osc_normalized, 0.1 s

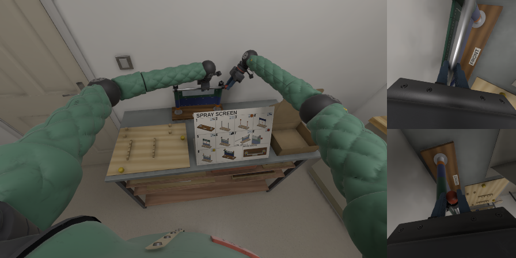R 1035 -96 1055, -12 47 -87, -97 -24 0, 26. L 992 69 1054, 48 13 -87, -84 -22 -50, 16. Base. Head 8 48. Camera 149 11 1599, 65 9 -75, 14 -99 0

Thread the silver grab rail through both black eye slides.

[-0.004, 0.015, 0.003, 0.000, 0.000, 0.000, 1.00, 0.004, -0.010, 0.000, 0.000, 0.000, 0.000, 0.99, 0.000, 0.000, 0.000, 0.000, 0.000]
